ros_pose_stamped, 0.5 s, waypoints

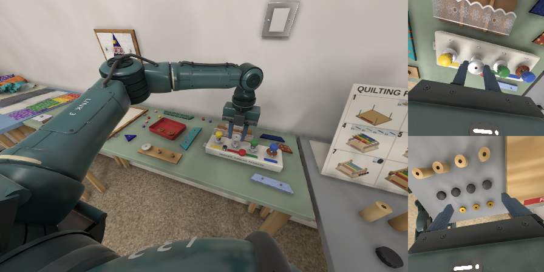R 314 -475 141, 0 0 -100, 0 -100 0, 110. L 513 54 85, 0 0 -100, 1 -100 0, 35. Base. Head 21 40. Camera 109 30 405, 72 27 -64, 35 -94 0
right_pose: {position: {x: 0.3141, y: -0.4747, z: 0.1414}, orientation: {x: 1.000, y: 0.000, z: 0.000, w: 0.000}}
right_gripper: {position: 0.1100}
left_pose: {position: {x: 0.5126, y: 0.0535, z: 0.0852}, orientation: {x: 1.000, y: 0.005, z: -0.001, w: 0.001}}
left_gripper: {position: 0.0348}
base: {forward: 0.0000, left: 0.0000, turn_left: 0.000}
head: {pan: 0.359, tilt: 0.690}

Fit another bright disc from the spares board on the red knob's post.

right_pose: {position: {x: 0.3140, y: -0.4747, z: 0.1412}, orientation: {x: 1.000, y: 0.000, z: 0.000, w: 0.000}}
left_pose: {position: {x: 0.5131, y: 0.0539, z: 0.0782}, orientation: {x: 1.000, y: 0.005, z: 0.000, w: 0.001}}
left_gripper: {position: 0.0248}
base: {forward: -0.0001, left: 0.0001, turn_left: 0.000}
